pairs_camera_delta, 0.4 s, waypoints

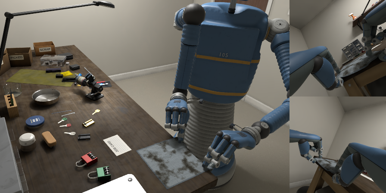R 166 195 1196, -8 95 -30, -25 -31 -92, 14, tips 26 38 198, 30 87 201, 11 70 120, -18 64 107. L 265 280 1058, -65 75 -9, 48 51 72, 15, tips 27 -37 198, 30 -86 201, 11 -70 119, -18 -65 107. Camera 763, 6 -87 -49

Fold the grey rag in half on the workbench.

R: position x=+0 y=-2 z=+0 rotation rx=+0.0 ry=-0.1 rz=+0.0 grip=-12 thumb thumb_x=+0 thumb_y=+8 thumb_z=-1 index index_x=+1 index_y=-6 index_z=-2 middle middle_x=+0 middle_y=+0 middle_z=+1 ring ring_x=+0 ring_y=+1 ring_z=+0 | L: position x=+3 y=-2 z=+0 rotation rx=+0.3 ry=+0.2 rz=-0.3 grip=-13 thumb thumb_x=+0 thumb_y=-8 thumb_z=+0 index index_x=+1 index_y=+6 index_z=-1 middle middle_x=+1 middle_y=+0 middle_z=+0 ring ring_x=+0 ring_y=+0 ring_z=-1
